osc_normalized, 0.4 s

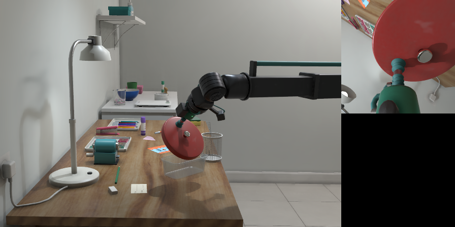R 566 836 184, 72 -2 -70, -65 36 -67, 0. Camera -283 1708 451, 70 -69 -19, -70 -71 1

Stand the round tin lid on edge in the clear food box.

[0.130, -0.204, 0.074, -0.009, -0.416, 0.002, 1.00]
